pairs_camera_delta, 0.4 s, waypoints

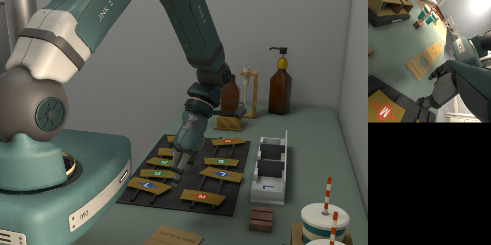R -4 116 984, -20 90 40, -38 30 -87, 38, tips 15 10 124, 16 83 126, 6 43 74. Base. Camera 526, 0 -95 -33

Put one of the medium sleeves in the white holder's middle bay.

position x=+54 y=+34 z=+72 rotation rx=+0.0 ry=+0.5 rz=+0.3 grip=-1 thumb thumb_x=+0 thumb_y=+0 thumb_z=+0 index index_x=+0 index_y=+0 index_z=+0 middle middle_x=+0 middle_y=+0 middle_z=+0 | base forward=+0 left=+0 turn_left=+0.0
